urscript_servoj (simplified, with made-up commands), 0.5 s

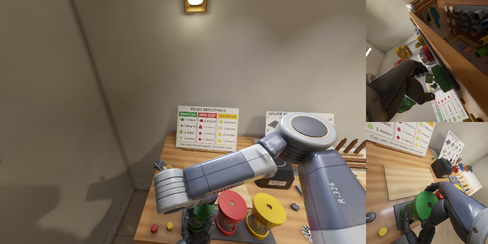R joints 0 108 -98 109 86 -109 150, 360 -22 164, 2 0 -100, 71 -70 1, 81, tips 0 0 124, 29 93 126, 11 99 125, -10 43 56, -22 42 51. L joints -46 -29 -8 119 -62 -16 -26, 353 -24 66, 99 -2 -17, 2 100 1, 58, tips 12 -11 125, 22 -82 125, 5 -85 125, -12 -88 121, -26 -89 109. Torso joints 608. Base. Camera 123 10 614, 86 8 -50, 9 -100 0
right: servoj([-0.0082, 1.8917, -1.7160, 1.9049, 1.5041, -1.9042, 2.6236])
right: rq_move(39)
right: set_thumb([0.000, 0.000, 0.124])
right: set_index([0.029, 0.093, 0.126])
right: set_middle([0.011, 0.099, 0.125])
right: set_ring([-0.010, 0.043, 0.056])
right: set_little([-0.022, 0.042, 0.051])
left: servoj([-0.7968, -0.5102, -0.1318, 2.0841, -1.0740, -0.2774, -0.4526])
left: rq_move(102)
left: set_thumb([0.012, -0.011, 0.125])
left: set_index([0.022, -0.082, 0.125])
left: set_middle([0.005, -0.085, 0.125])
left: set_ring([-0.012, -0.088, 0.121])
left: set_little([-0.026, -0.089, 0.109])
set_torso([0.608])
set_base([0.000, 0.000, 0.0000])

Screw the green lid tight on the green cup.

right: servoj([-0.0144, 1.8829, -1.7215, 1.8807, 1.5296, -1.9224, 2.6482])
right: rq_move(74)
right: set_thumb([0.017, 0.029, 0.126])
right: set_index([0.024, 0.078, 0.127])
right: set_middle([0.007, 0.081, 0.125])
right: set_ring([-0.010, 0.042, 0.056])
right: set_little([-0.021, 0.041, 0.051])
left: servoj([-0.7643, -0.5045, -0.1582, 2.0827, -1.1027, -0.3006, -0.4222])
left: rq_move(142)
left: set_thumb([0.017, -0.043, 0.119])
left: set_index([0.020, -0.066, 0.123])
left: set_middle([0.005, -0.075, 0.123])
left: set_ring([-0.011, -0.083, 0.121])
left: set_little([-0.028, -0.086, 0.110])
set_base([0.000, 0.000, 0.0004])
